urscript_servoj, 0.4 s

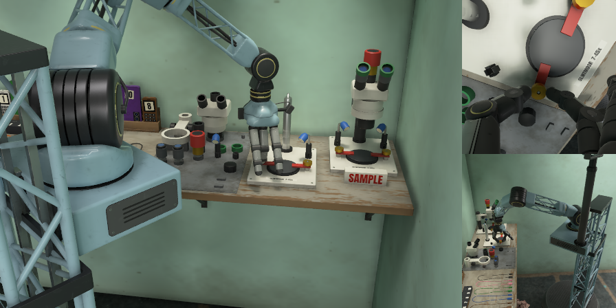R joints -52 65 -50 98 -117 -50 -85, 717 207 55, 0 0 -100, -54 -84 0, 23, tips 0 -25 176, 30 111 168, 0 21 178, -30 111 168. Torso joints 604. Base. Camera -305 -753 717, 62 66 -43, 73 -69 -1
servoj([-0.9027, 1.1262, -0.8704, 1.7122, -2.0387, -0.8788, -1.4782])
rq_move(217)
set_thumb([0.000, -0.025, 0.176])
set_index([0.030, 0.111, 0.168])
set_middle([0.000, 0.021, 0.178])
set_ring([-0.030, 0.111, 0.168])
set_torso([0.604])
set_base([0.000, 0.000, 0.0000])

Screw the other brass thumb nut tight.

servoj([-0.9546, 1.1885, -0.9674, 1.7111, -1.9453, -0.9622, -0.7946])
rq_move(242)
set_thumb([0.000, -0.015, 0.173])
set_index([0.030, 0.099, 0.174])
set_middle([0.000, 0.007, 0.173])
set_ring([-0.030, 0.099, 0.175])
set_base([0.000, 0.000, 0.0003])
